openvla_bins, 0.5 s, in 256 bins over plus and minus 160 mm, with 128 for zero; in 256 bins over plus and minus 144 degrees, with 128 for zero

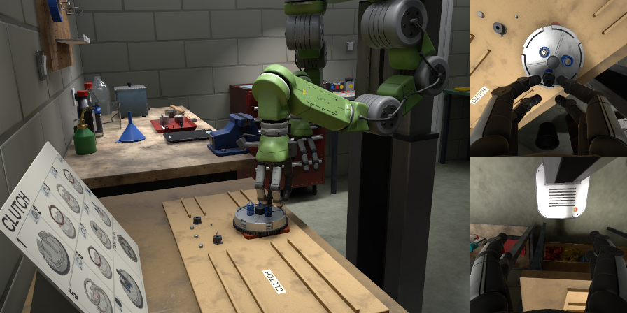R 211 20 1336, 4 96 26, 38 23 -90, 126, tips 18 -74 147, 18 74 147, -18 74 147, -18 -74 147. L 92 94 926, 3 96 26, 43 -25 87, 24, tips 18 20 147, 18 -20 146, -18 -20 146, -18 19 146. Base. Camera 430, -4 -96 -26

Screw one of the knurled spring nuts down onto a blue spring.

128 128 128 128 128 128 255 128 128 128 128 128 128 128 128 128 128 128 128 127 126 140 126 85 117 4 128 124 127 128 131 127 128 131 127 128 126 127 128 128 128
